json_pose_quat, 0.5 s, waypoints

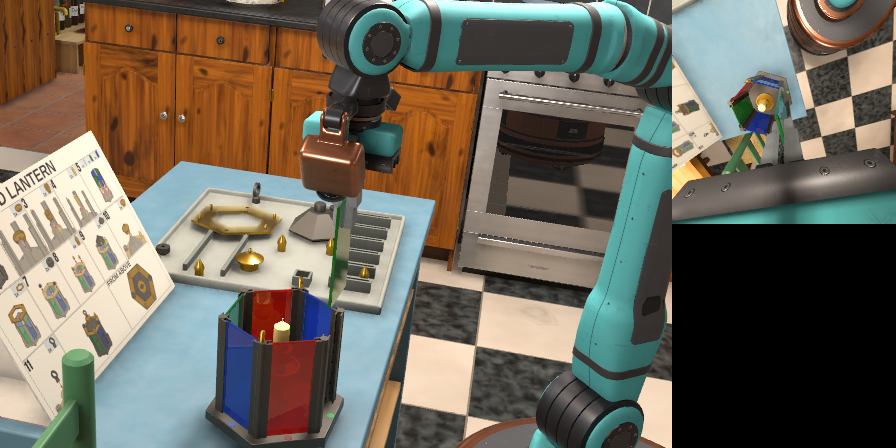R 553 146 313, 0 -1 -100, -88 47 0, 4. Camera 789 1118 731, -21 -89 -39, -98 19 8
{"arm": {"position": [0.553, 0.146, 0.313], "rotation": [0.004, 0.516, -0.857, 0.003], "gripper": 0.004}}

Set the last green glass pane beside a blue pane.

{"arm": {"position": [0.558, 0.160, 0.290], "rotation": [0.003, 0.527, -0.850, 0.000], "gripper": 0.000}}
